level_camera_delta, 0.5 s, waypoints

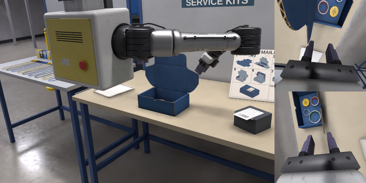R 303 388 1369, -45 82 35, 63 1 78, 39. L 7 373 1573, 7 99 -7, -61 -1 -79, 38. Base. Camera 1416, -2 33 94, 100 7 0

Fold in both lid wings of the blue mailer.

R508500508500500500500 L523502532500503500503 B500500500
